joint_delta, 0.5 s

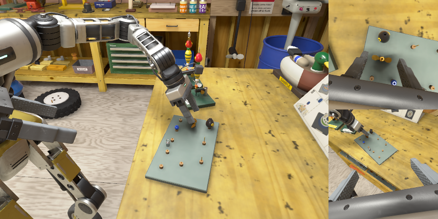R joints 50 44 -18 140 -103 87 9, 379 -102 280, 51 64 -58, 84 -52 16, 110. L joints 75 62 -84 107 -122 65 53, 524 294 66, 50 2 -87, 3 -100 0, 62. Torso joints 380. Base. Camera 654 -317 505, -30 77 -56, 94 35 -1

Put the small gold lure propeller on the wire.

L470482491468473467505500 B500500500
